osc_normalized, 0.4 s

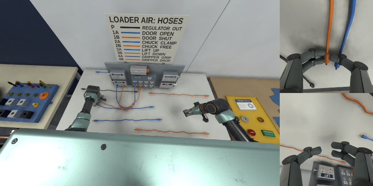R 370 -341 125, 23 12 -97, -48 88 0, 22, tips 0 -20 129, 12 19 130, -12 19 130. L 461 402 3, 8 24 -97, -95 30 0, 7, tips 0 14 129, 12 -9 130, -12 -11 131. Base. Camera 119 3 787, 50 3 -86, 6 -100 0

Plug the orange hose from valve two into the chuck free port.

[0.001, 0.002, 0.000, 0.000, 0.000, 0.000, 0.65, 0.000, 0.000, 0.000, 0.000, 0.000, 0.000, 0.000, 0.000, 0.000, 0.109, -0.202, 0.304, -0.001, 0.002, -0.432, 1.00, 0.000, 0.023, 0.024, 0.000, -0.020, 0.017, 0.000, -0.014, 0.018, 0.000, 0.000, 0.000]
